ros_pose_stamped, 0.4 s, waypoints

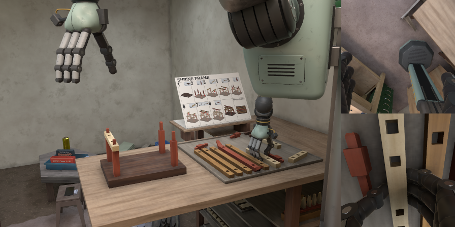R 203 -483 27, 0 0 -100, 64 77 0, 21, tips 0 -20 144, 23 18 146, 0 18 146, -23 18 147. L 429 315 486, 0 0 -100, 0 -100 0, 126, tips 0 76 145, 23 -74 147, 0 -74 147, -23 -74 147. Base. Camera -62 863 559, 46 -86 -24, -89 -46 -3
right_pose: {position: {x: 0.2033, y: -0.4833, z: 0.0268}, orientation: {x: 0.341, y: 0.940, z: -0.001, w: 0.001}}
right_gripper: {position: 0.0208}
right_thumb: {thumb_x: 0.0000, thumb_y: -0.0201, thumb_z: 0.1444}
right_index: {index_x: 0.0230, index_y: 0.0183, index_z: 0.1465}
right_middle: {middle_x: 0.0000, middle_y: 0.0183, middle_z: 0.1463}
right_ring: {ring_x: -0.0230, ring_y: 0.0182, ring_z: 0.1466}
left_pose: {position: {x: 0.4291, y: 0.3149, z: 0.4855}, orientation: {x: -1.000, y: 0.000, z: 0.001, w: 0.000}}
left_gripper: {position: 0.1261}
left_thumb: {thumb_x: 0.0000, thumb_y: 0.0757, thumb_z: 0.1449}
left_index: {index_x: 0.0230, index_y: -0.0741, index_z: 0.1465}
left_middle: {middle_x: 0.0000, middle_y: -0.0741, middle_z: 0.1465}
left_ring: {ring_x: -0.0230, ring_y: -0.0741, ring_z: 0.1465}
base: {forward: 0.0000, left: 0.0000, turn_left: 0.000}

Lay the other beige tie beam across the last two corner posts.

right_pose: {position: {x: 0.2525, y: -0.4559, z: 0.1241}, orientation: {x: 0.343, y: 0.939, z: 0.004, w: 0.000}}
right_gripper: {position: 0.0062}
right_thumb: {thumb_x: 0.0000, thumb_y: -0.0031, thumb_z: 0.1374}
right_index: {index_x: 0.0230, index_y: 0.0084, index_z: 0.1435}
right_middle: {middle_x: 0.0000, middle_y: 0.0096, middle_z: 0.1438}
right_ring: {ring_x: -0.0230, ring_y: 0.0083, ring_z: 0.1436}
left_pose: {position: {x: 0.4289, y: 0.3147, z: 0.4856}, orientation: {x: -1.000, y: 0.000, z: 0.001, w: 0.000}}
base: {forward: 0.0001, left: 0.0000, turn_left: 0.000}
